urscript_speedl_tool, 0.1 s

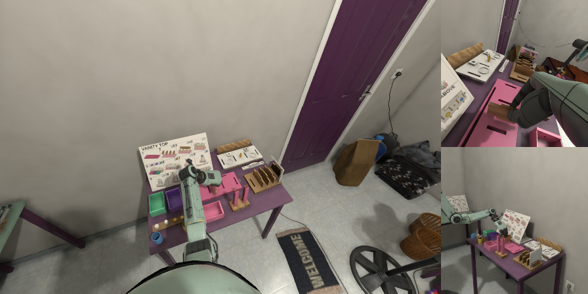R -46 840 583, -5 96 26, 97 -1 23, 0, tips 19 45 148, 22 67 150, 8 54 76, -14 51 68. Base. Head -23 43. Camera 955, 0 69 73, 100 0 0

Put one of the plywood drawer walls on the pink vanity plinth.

speedl(in_tool([0.003, -0.241, 0.016, -0.07, 0.01, 0.02]), a=5)
rq_move(255)
set_thumb([0.000, 0.000, 0.000])
set_index([0.000, 0.000, 0.000])
set_middle([0.000, 0.000, 0.000])
set_ring([0.000, 0.000, 0.000])
set_base([0.000, 0.000, 0.00])
set_head([0.00, 0.00])
